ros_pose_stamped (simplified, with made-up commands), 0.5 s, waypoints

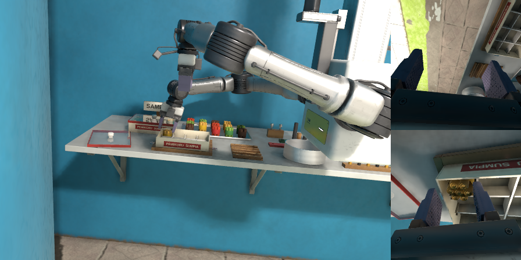R 598 -363 65, 21 0 -98, -98 1 -21, 51. L 513 -71 286, 0 0 -100, 0 -100 0, 94. Base. Camera 443 997 407, 2 -97 -24, -100 -4 8
right_pose: {position: {x: 0.5981, y: -0.3634, z: 0.0652}, orientation: {x: -0.700, y: 0.707, z: -0.074, w: 0.072}}
right_gripper: {position: 0.0506}
left_pose: {position: {x: 0.5129, y: -0.0708, z: 0.2864}, orientation: {x: -1.000, y: 0.000, z: 0.000, w: 0.000}}
left_gripper: {position: 0.0940}
base: {forward: 0.0000, left: 0.0000, turn_left: 0.000}

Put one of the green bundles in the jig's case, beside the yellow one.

right_pose: {position: {x: 0.5767, y: -0.4196, z: 0.0867}, orientation: {x: -0.702, y: 0.709, z: -0.053, w: 0.054}}
left_pose: {position: {x: 0.5129, y: -0.0710, z: 0.2864}, orientation: {x: -1.000, y: 0.000, z: 0.000, w: 0.000}}
base: {forward: -0.0001, left: 0.0000, turn_left: 0.000}
